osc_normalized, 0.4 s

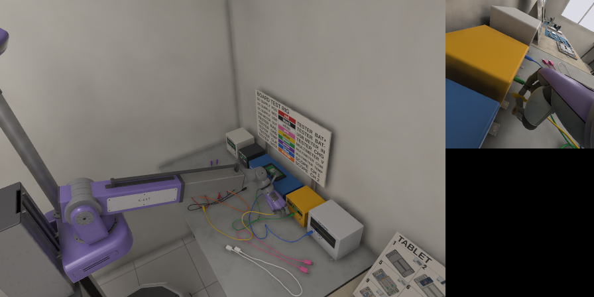R 818 -177 28, 28 -4 -96, -13 -99 0, 0, tips 17 38 104, 19 57 104, 7 33 70, -8 28 65, -17 31 57. Base. Camera 169 -889 1098, 37 73 -57, 84 -52 -12

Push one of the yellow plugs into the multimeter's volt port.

[0.057, -0.004, 0.004, -0.002, 0.000, -0.073, 1.00, 0.000, 0.000, 0.000, 0.000, 0.000, 0.000, 0.000, 0.000, 0.000, 0.000, 0.000, 0.000, 0.000, 0.000, 0.000, 0.000, 0.000, 0.000]
